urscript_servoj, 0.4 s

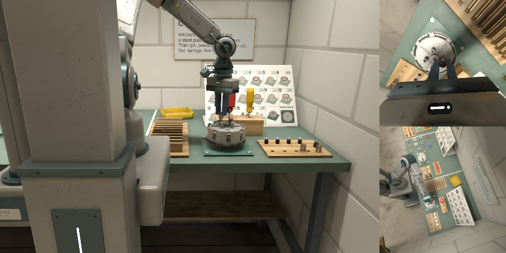R joints -4 39 -64 120 47 51 -43, 355 -305 911, 0 0 -100, 70 71 0, 17. Torso joints 499. Base. Camera -573 -177 1155, 95 -2 -31, -1 -100 1
servoj([-0.0696, 0.6890, -1.1217, 2.0906, 0.8225, 0.8958, -0.7567])
rq_move(215)
set_torso([0.499])
set_base([0.000, 0.000, 0.0000])

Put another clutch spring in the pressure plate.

servoj([-0.0235, 0.7210, -1.0567, 2.1041, 0.8760, 0.8453, -0.7953])
rq_move(254)
set_base([0.000, 0.000, -0.0004])
